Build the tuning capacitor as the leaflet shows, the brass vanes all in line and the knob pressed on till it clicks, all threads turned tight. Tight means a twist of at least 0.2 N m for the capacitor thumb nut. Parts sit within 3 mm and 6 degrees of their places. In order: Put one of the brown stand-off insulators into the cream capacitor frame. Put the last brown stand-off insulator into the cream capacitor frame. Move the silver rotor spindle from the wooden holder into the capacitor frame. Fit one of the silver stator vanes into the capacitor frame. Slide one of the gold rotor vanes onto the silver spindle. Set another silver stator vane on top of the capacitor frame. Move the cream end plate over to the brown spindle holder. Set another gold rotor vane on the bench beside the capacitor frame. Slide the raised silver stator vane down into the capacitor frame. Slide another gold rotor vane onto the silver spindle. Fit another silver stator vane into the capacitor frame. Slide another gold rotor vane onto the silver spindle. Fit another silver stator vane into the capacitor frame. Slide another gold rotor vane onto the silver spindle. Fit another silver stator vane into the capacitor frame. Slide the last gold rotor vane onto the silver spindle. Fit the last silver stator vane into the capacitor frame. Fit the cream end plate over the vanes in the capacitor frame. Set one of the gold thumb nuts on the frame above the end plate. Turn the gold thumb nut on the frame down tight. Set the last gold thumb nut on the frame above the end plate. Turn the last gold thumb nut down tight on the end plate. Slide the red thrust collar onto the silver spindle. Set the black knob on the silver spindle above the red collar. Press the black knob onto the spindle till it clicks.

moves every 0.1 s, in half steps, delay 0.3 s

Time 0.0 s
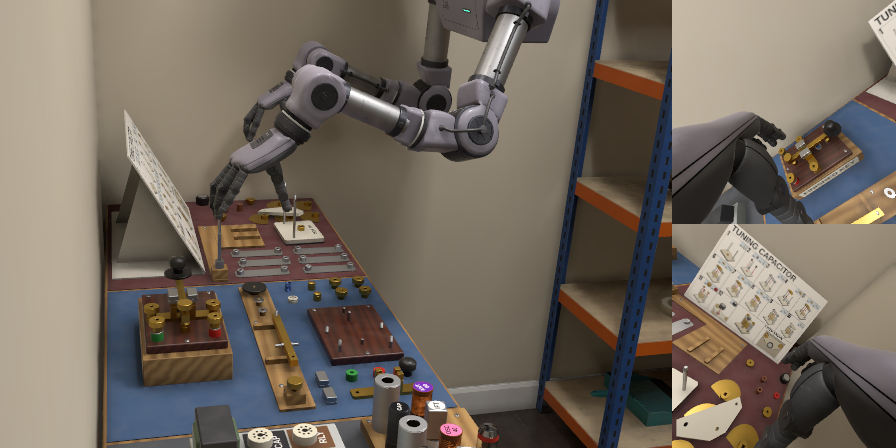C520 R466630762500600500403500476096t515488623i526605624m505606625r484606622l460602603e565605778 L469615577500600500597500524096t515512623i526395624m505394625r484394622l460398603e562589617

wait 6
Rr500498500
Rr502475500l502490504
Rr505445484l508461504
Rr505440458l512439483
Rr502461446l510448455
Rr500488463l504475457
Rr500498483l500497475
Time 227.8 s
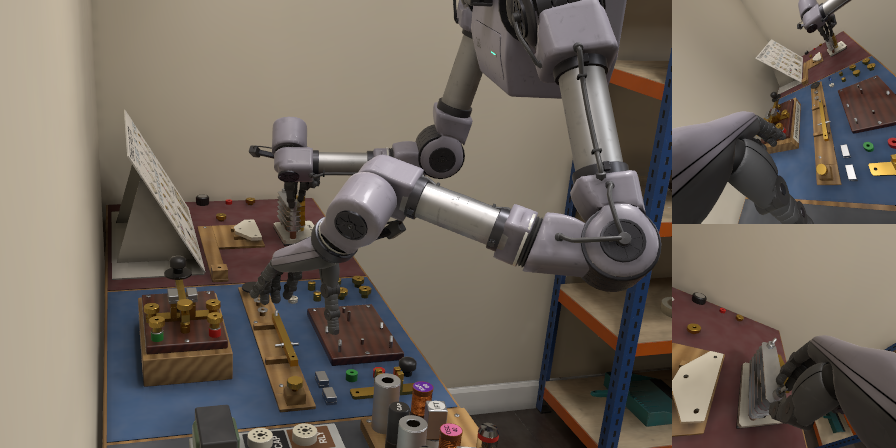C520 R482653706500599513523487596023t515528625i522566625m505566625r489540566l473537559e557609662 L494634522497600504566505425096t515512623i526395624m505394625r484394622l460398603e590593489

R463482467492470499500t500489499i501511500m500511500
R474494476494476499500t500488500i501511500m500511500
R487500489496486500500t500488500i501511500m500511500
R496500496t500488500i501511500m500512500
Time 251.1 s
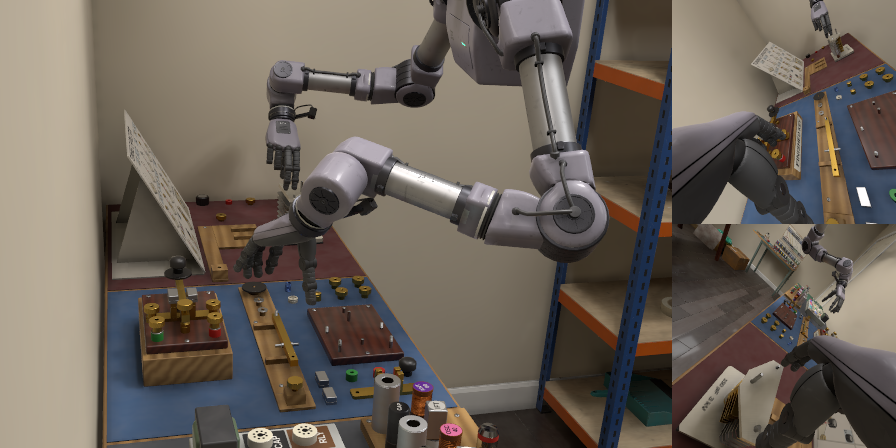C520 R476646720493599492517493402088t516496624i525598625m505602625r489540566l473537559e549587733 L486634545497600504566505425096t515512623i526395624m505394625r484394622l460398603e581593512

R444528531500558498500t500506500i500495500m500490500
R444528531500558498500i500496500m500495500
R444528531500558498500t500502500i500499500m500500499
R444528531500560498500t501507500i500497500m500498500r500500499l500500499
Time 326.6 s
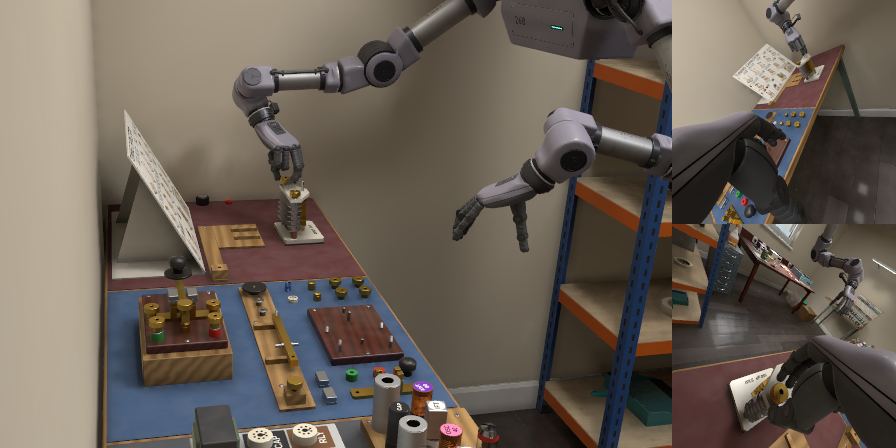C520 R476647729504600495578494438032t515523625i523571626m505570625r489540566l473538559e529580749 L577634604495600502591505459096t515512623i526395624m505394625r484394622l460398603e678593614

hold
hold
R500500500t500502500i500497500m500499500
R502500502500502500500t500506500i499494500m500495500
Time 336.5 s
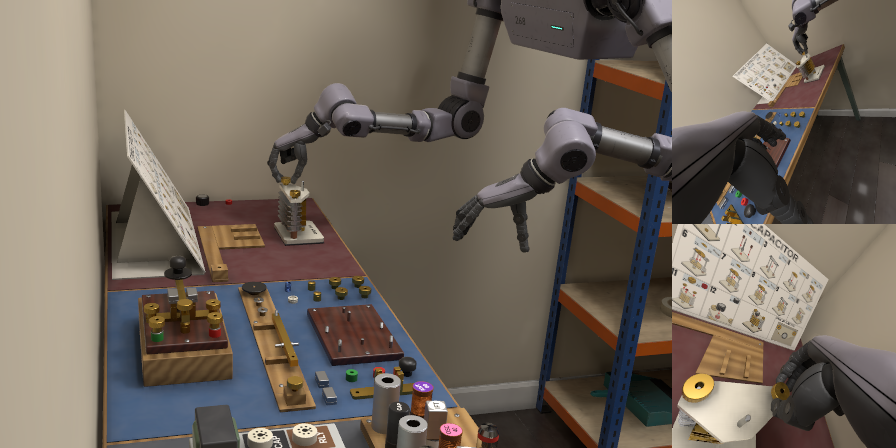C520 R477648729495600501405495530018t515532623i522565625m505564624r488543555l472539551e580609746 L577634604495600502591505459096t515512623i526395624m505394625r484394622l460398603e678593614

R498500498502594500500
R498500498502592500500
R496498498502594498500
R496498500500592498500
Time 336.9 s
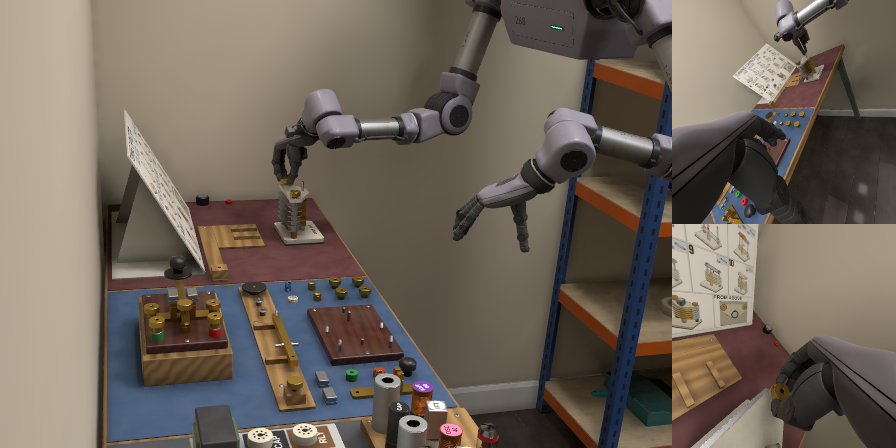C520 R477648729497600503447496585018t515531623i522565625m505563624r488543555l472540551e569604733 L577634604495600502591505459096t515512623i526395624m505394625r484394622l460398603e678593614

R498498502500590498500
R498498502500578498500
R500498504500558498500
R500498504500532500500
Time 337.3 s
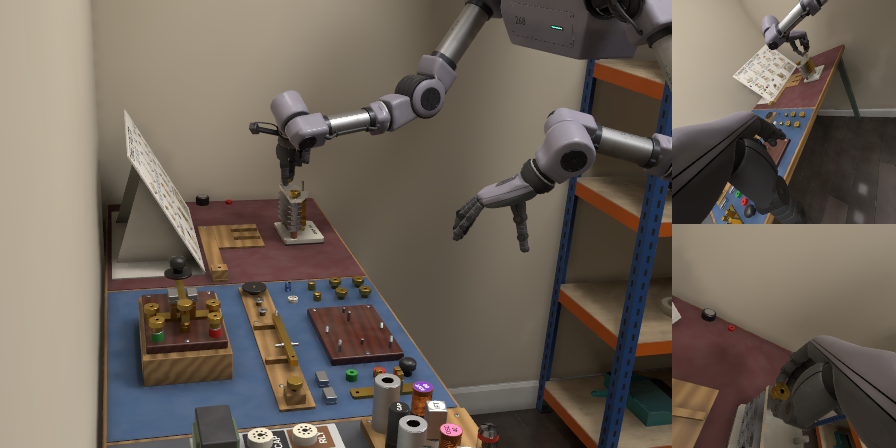C520 R476648729500600505515495599018t515531623i522565625m505563624r488543555l472540551e550592726 L577634604495600502591505459096t515512623i526395624m505394625r484394622l460398603e678593613

R500500502500510500500
hold
hold
Rt502509498i500495499m500497499l500501500
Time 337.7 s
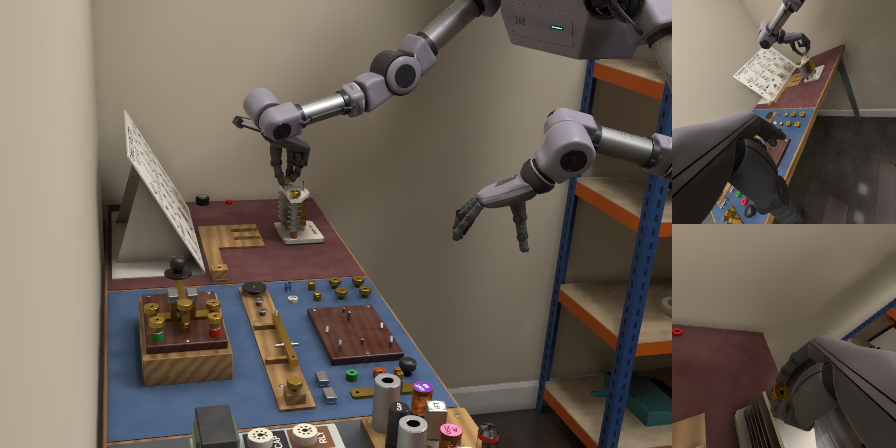C520 R476648729503600504556495583018t515531624i522564624m505563624r488543555l472540551e537580724 L577634604495600502591505459096t515512623i526395624m505394625r484394622l460398603e678593613

R500498502500496500500t501503500i500498500m500499500
R500498502500492500500t500499500i500501500m500501500l500499500
R500500502500484500500l500499500
R500500500500466500500i500502500m500501500
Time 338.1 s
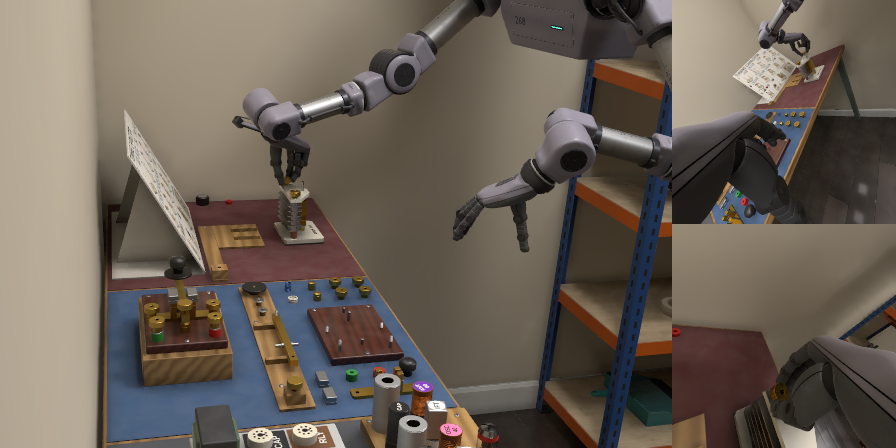C520 R476648729503600504556495583018t515530624i522564625m505563624r488543555l472540551e536580724 L577634604495600502591505459096t515512623i526395624m505394625r484394622l460398603e678593613

R502502500500444500500t500500499m500501500
R504502500500418500500t500498500i500503500m500504500
R502502500500400500500t500497500
R502502500500394500500i500501500
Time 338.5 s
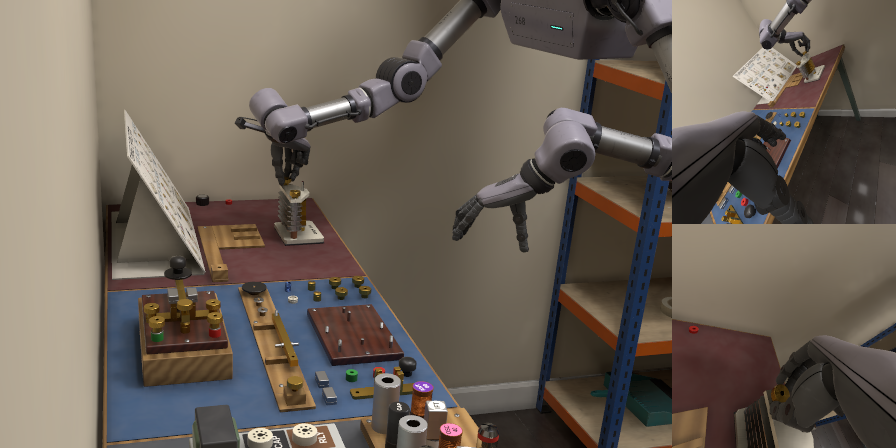C520 R476647729502600504543495590021t515528624i522565625m505564624r488543555l472539551e541584725 L577634604495600502591505459096t515512623i526395624m505394625r484394622l460398603e678593613

R502500500500390502500t500498500i500501500m500502500r500499503l500500502
R502500502500390502500t500498500i500501500r500499505l500499504
R502500502500388502500i500502501m500502501r500499506l500499506
R500500500500392502500r500499505l500498505
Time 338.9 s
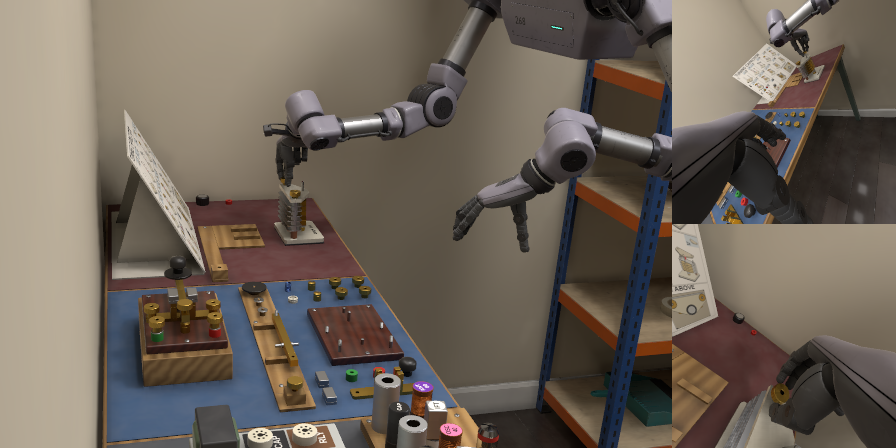C520 R476648729499600504466496594027t515526624i522568625m505568624r488543555l472539551e560599729 L577634604495600502591505459096t515512623i526395624m505394625r484394622l460398603e678593613

R498500500498390502500t500499501r500499505l500499504
R498500502498388502500r500499504l500500503
R498498502498390502500r500499503
R498498500498388500500l500500501
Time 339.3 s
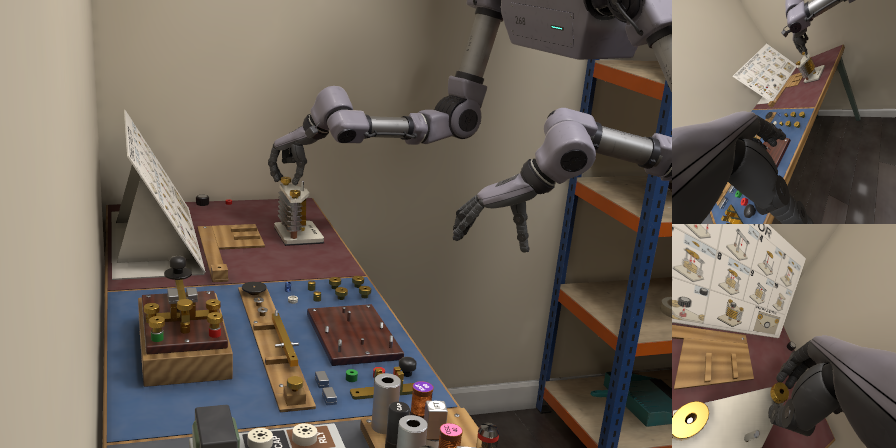C520 R477648730497600503412496547030t515524624i523570626m505570625r488542561l473538557e578608741 L577634604495600502591505459096t515512623i526395624m505394625r484394622l460398603e678593613

R498500500496390498500
R498498500496392498500
R498498500498392498500
R496498498498388498500
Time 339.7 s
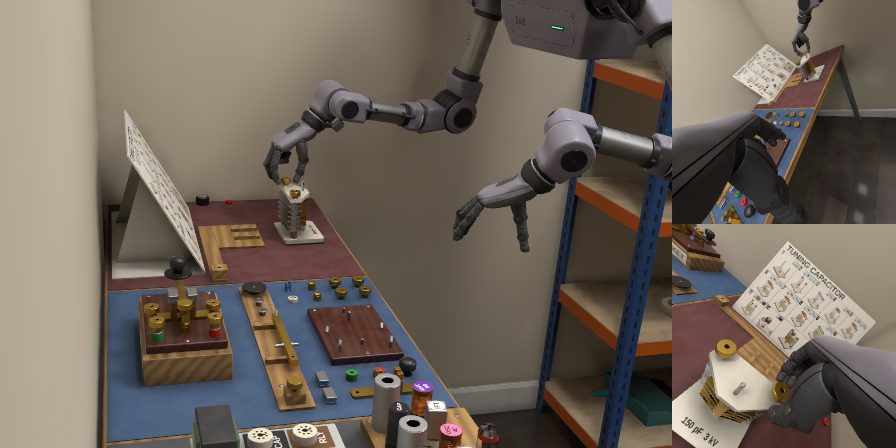C520 R477648730496600499410496456031t515523625i523570626m505570625r489540566l473538559e578609762 L577634604495600502591505459096t515512623i526395624m505394625r484394622l460398603e678593613

R496496498496390498500
R496496500496390498500
R496498500498392496500
R498498498500392496500
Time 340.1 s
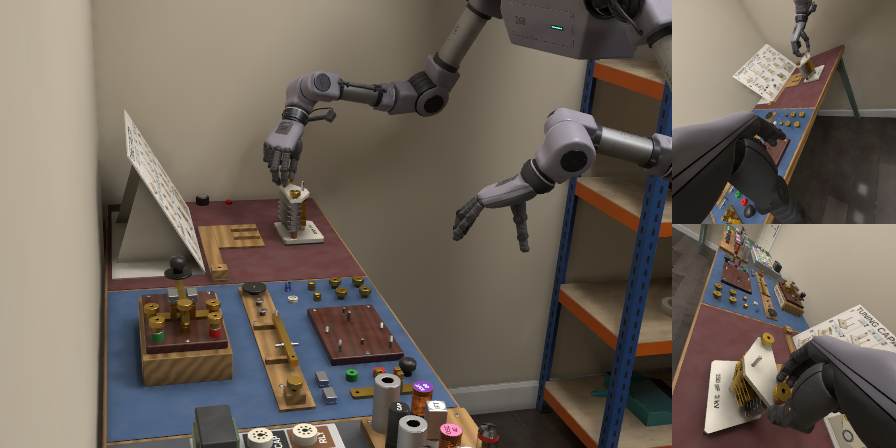C520 R477648730498600497472497404031t515523625i523570626m505570625r489540566l473537559e562602776 L577634604495600502591505459096t515512623i526395624m505394625r484394622l460398603e678593613

R498496496500394498500
R500496496500410498500
R502494496500432496500
R502496498502458496500
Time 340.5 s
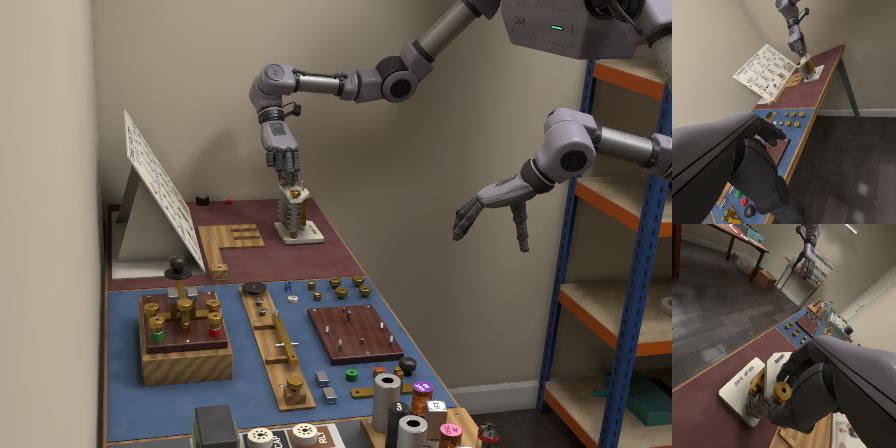C520 R476648730501600496551496414031t515523625i523570626m505570625r489540566l473537559e541591763 L577634604495600502591505459096t515512623i526395624m505394625r484394622l460398603e678593614

R502496498502476498500
hold
hold
R500500500500500500500
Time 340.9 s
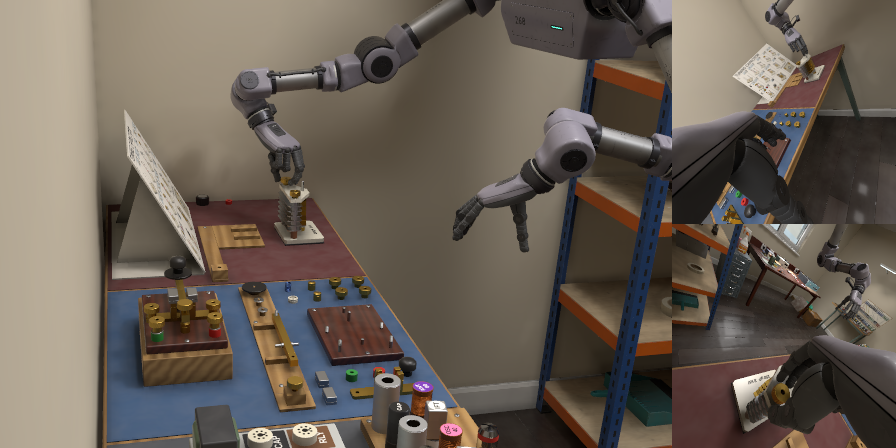C520 R476648730504600497583494444031t515523625i523570626m505570625r489540566l473537559e527577747 L577634604495600502591505459096t515512623i526395624m505394625r484394622l460398603e678593614

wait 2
R500498498t500503500i500497500m500498500
R500498498500504500500t500506500i499494500m500495500
R500498500500508500500t500506500i499494500
R500500502500514500500t500506500i500495500m500495500
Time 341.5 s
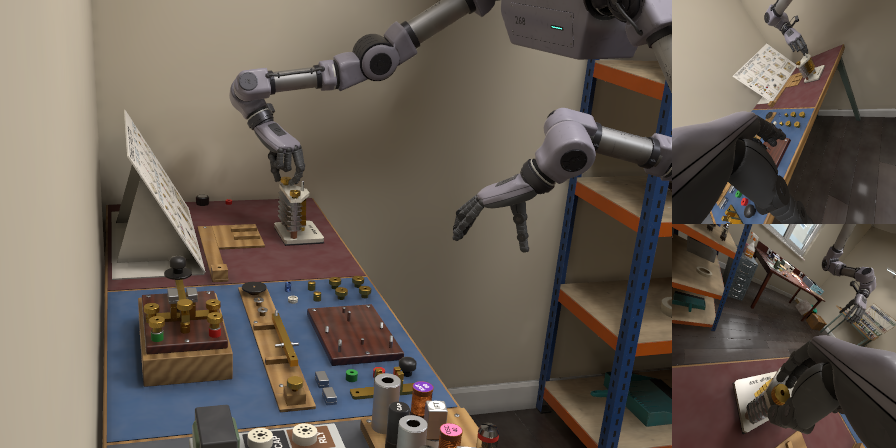C520 R476648730504600497584495447031t515523625i523570626m505570625r489540566l473537559e526576745 L577634604495600502591505459096t515512623i526395624m505394625r484394622l460398603e678593613

R498500502500532500500t501502499i500498499m500499500
R498502502500554500500t501507498i500496499m500498499r500500499l500500499
R500502504500574500500t502511496i499493497m500497498r500500497l500500497
R500500502500586500500t502513496i499491497m500495497
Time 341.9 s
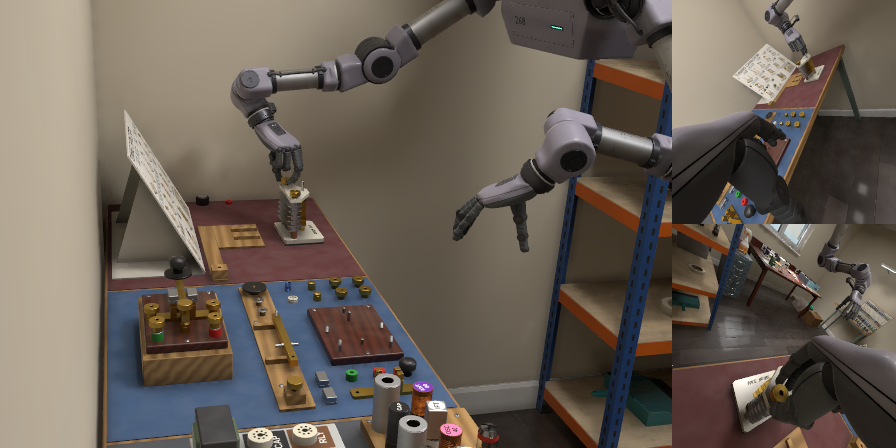C520 R476647729504600497581495442021t514528625i522564626m505565625r489540566l473537559e528578747 L577634604495600502591505459096t515512623i526395624m505394625r484394622l460398603e678593613

R502500502498590500500i499490497m500495498r500500497
R502500502498592502500r500500497l500500498
R502500502498594502500t502512497l500500498
R502500500498594500500r500500497l500500498
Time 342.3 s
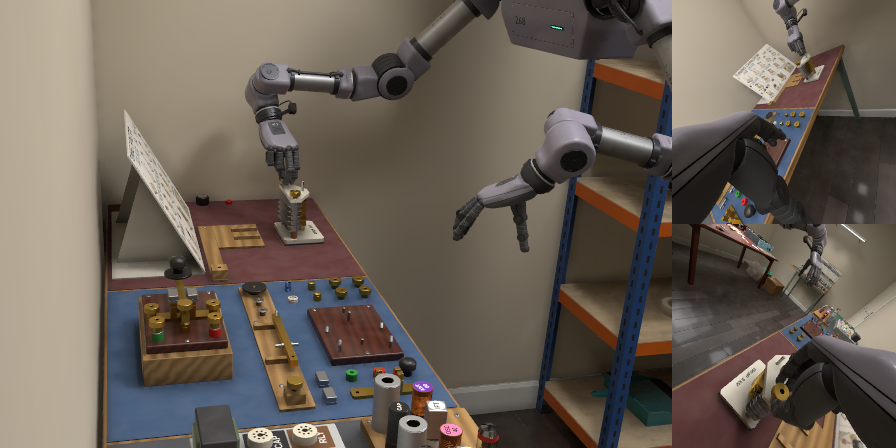C520 R476648730502600496541496409018t514531624i522564625m505564624r489540563l473538557e540591763 L577634604495600502591505459096t515512623i526395624m505394625r484394622l460398603e678593613

R502500500498594500500r500501497l500500498
R502500500500592502500
R502500500500592502500r500501498l500501498
R502500498500592502500
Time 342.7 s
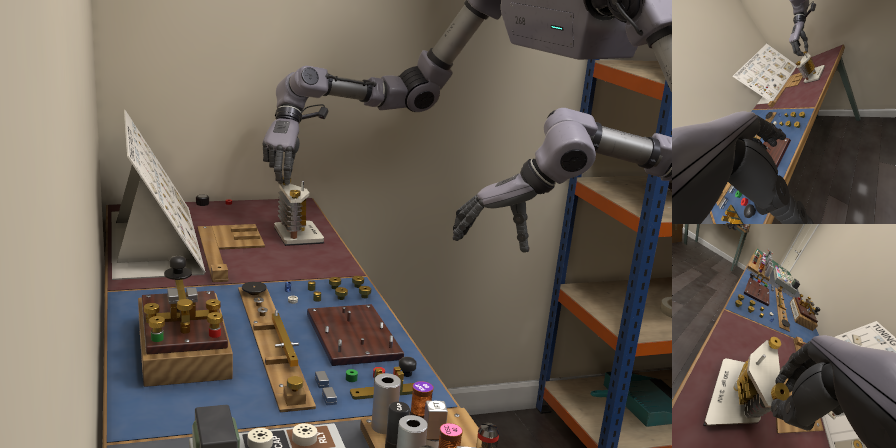C520 R477648730500600495472495404018t514531624i522564625m505563624r489540560l473538555e559600776 L577634604495600502591505459096t515512623i526395624m505394625r484394622l460398603e678593613

R500500498502592502500r500501498l500501498
R500500498502594502500
R500500498502596502500
R500500498502594500500r500501500l500501499
